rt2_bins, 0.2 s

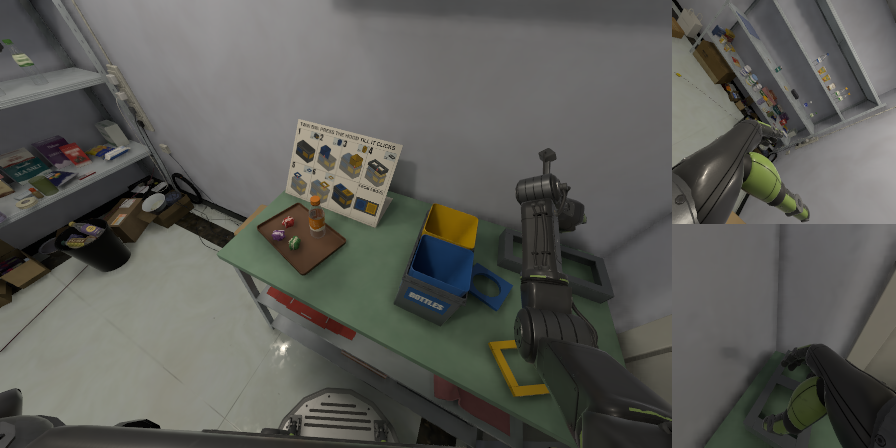R 589 -560 185, 50 -25 -83, -32 -94 10, 78, tips 15 1 125, 23 93 126, 7 95 125, -10 40 66, -21 39 60. L 416 499 572, 98 17 -3, 17 -96 23, 96, tips 15 12 123, 21 -106 124, 4 -106 125, -13 -107 122, -28 -104 102. Base. Head 3 47. Camera 102 5 643, 68 3 -73, 5 -100 0

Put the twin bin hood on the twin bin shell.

0 113 101 104 136 129 119 76 128 127 128 128 126 128 128 125 128 128 128 129 129 128 128 128 128 128 128 128 128 0 128 128 128 128 128 128 128 128 128 128 128 128 128 128 128 128 128 128 128 128
